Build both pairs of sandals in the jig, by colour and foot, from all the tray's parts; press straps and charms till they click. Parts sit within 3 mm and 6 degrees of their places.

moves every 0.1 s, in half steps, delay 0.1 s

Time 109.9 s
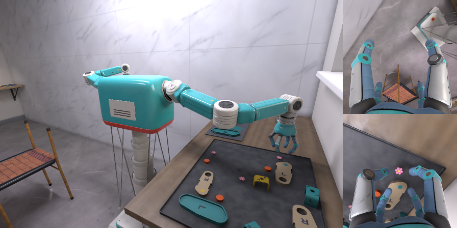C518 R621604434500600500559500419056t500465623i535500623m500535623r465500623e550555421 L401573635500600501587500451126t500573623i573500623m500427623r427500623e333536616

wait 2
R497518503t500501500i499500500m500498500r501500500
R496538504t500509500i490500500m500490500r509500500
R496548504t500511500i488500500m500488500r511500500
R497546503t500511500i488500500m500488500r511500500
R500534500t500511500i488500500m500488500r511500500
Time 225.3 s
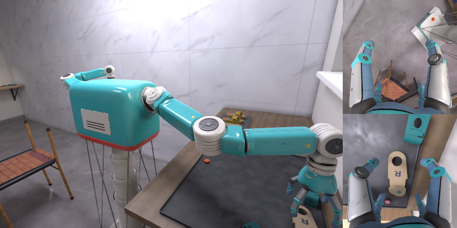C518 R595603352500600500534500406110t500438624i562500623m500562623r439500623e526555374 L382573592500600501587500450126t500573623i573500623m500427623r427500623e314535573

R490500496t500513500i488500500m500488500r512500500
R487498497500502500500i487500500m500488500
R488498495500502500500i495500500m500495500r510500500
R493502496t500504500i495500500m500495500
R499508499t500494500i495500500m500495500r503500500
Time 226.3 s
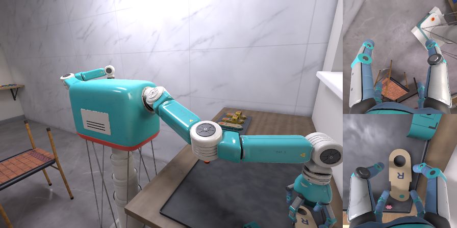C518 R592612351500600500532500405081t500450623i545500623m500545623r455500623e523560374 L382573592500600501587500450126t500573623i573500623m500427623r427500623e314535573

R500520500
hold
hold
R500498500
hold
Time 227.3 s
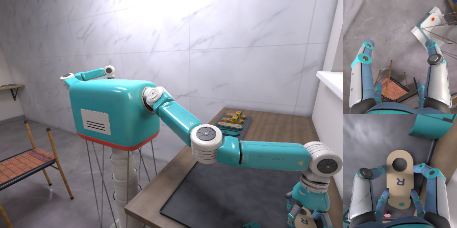C518 R592616351500600500532500405072t500458623i543500623m500543623r457500623e523561374 L382573592500600501587500450126t500573623i573500623m500427623r427500623e314535573

Rt500507498i488500498m500488498r511500498
Rt500511498i483500497m500483497r516500497
Ri484500497
hold
Rt500510498
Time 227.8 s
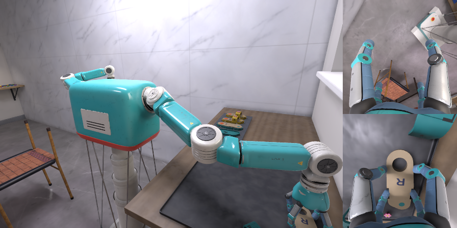C518 R592616351500600500532500405070t500459623i542500623m500542623r458500623e523561374 L382573592500600501587500450126t500573623i573500623m500427623r427500623e314535573

hold
R500494500
R500474503
R501452511500498500500
R496438534500490500500
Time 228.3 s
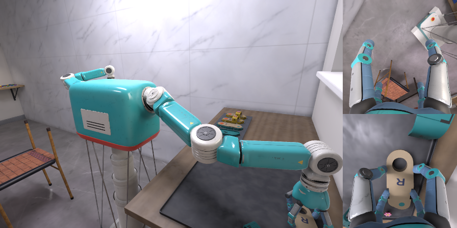C518 R592614352500600500532500405070t500459623i542500623m500542623r458500623e523561374 L382573592500600501587500450126t500573623i573500623m500427623r427500623e314535573

R494434558500482500500e478476483
R491448588500476500500e476484484
R491468612501468501500
R489486627501464501500
R490496630501464501500
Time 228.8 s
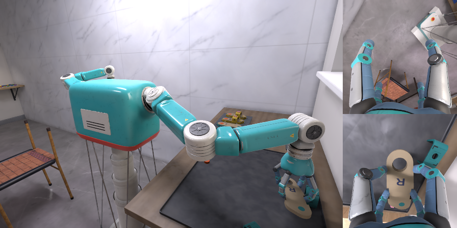C518 R590601370500600500549499413070t500459623i542500623m500542623r458500623e518556370 L382573592500600501587500450126t500573623i573500623m500427623r427500623e314535573

R488500631501464501500
R487498633500462500500
R488498631500462500500
R488500631501462501500
R488500631501464501500
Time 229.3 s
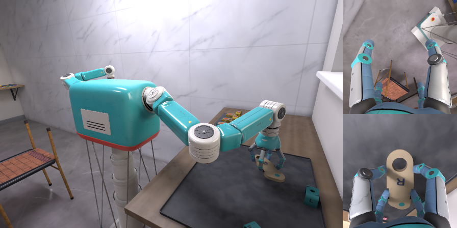C518 R585600409500600499578499438070t500459623i542500623m500542623r458500623e525560375 L382573592500600501587500450126t500573623i573500623m500427623r427500623e314535573

R488498631501464501500e556492533
R490496630501462501500e562482539
R488498628503462500500
R487498630501462499500
R488498631500464500500
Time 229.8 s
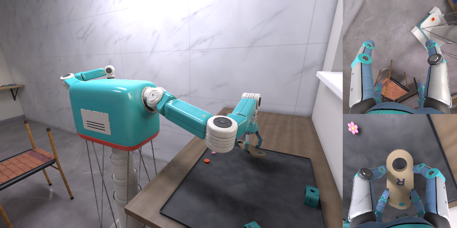C518 R581601444500600499595500469070t500459623i542500623m500542623r458500623e542556387 L382573592500600501587500450126t500573623i573500623m500427623r427500623e314535573

R488498628501464501500
R489498624501464501500
R491498610503468500500
R493496595503474500500
R493500590503476500500e537534578
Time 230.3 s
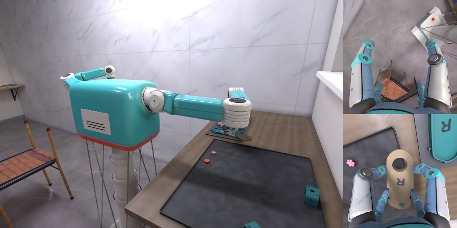C518 R577601477500600499600500500070t500459623i542500623m500542623r458500623e558546409 L382573592500600501587500450126t500573623i573500623m500427623r427500623e314535573

R492508600501472501500e534570589
R490520611501468501500
R490528598500472500500
R492536576501478499500
R496530544501486499500
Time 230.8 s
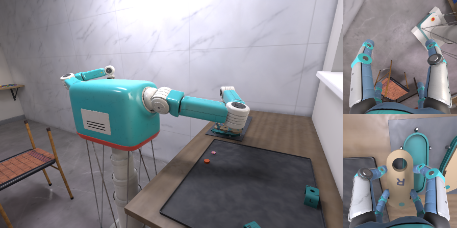C518 R574606503500600499597501526070t500459623i542500623m500542623r458500623e563562433 L382573592500600501587500450126t500573623i573500623m500427623r427500623e314535573

R497516519
R499504504
hold
hold
hold
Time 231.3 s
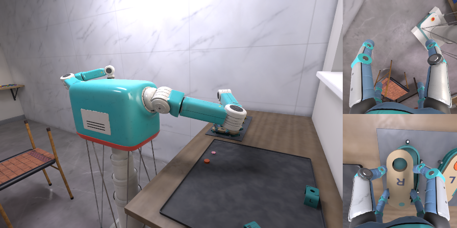C518 R573610507500600499596500530070t500459623i542500623m500542623r458500623e563564436 L382573592500600501587500450126t500573623i573500623m500427623r427500623e314535573

hold
hold
hold
hold
hold
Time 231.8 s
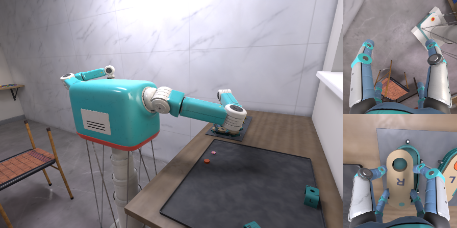C518 R573610507500600499596500530070t500459623i542500623m500542623r458500623e563564436 L382573592500600501587500450126t500573623i573500623m500427623r427500623e314535573

R502498504
R504498511500498500500
R504500514
R504500511
R503500505
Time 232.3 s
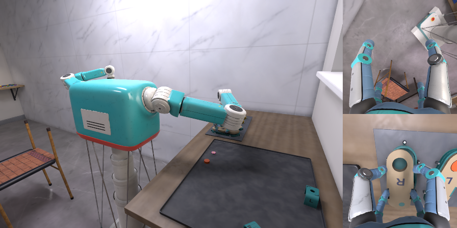C518 R574610509500600499595500531070t500459623i542500623m500542623r458500623e563565438 L382573592500600501587500450126t500573623i573500623m500427623r427500623e314535573

R501502501
R500504500
R499506499
R499504499
R499502499
